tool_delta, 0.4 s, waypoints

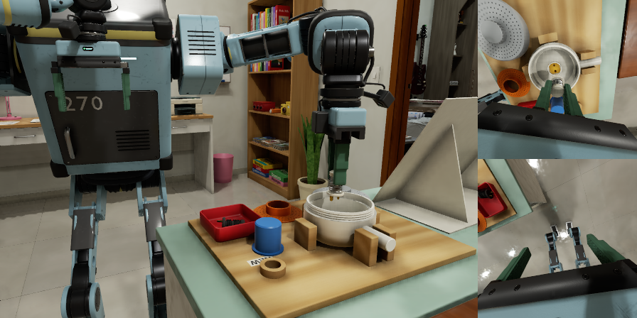R -291 44 691, 0 100 0, -96 0 -26, 110. L 172 162 575, 0 100 0, 2 0 -100, 23. Base. Camera 297, 0 22 97, 100 0 0

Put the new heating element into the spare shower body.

R500500500 L512489538500501498478 B500500500
